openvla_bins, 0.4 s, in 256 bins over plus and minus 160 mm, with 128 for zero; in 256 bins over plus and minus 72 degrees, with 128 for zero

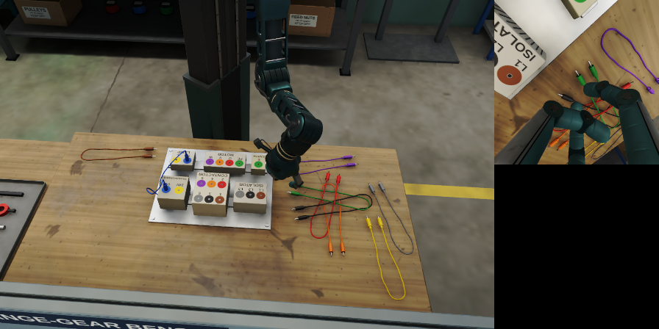R 116 45 1165, 16 47 87, 94 -34 1, 30, tips 0 30 107, 17 10 152, -18 10 152. Base. Camera 1866, 0 -63 -77

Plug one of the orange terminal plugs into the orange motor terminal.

168 154 115 104 77 122 51 128 128 128 128 128 128 128 128 128 128 128 128
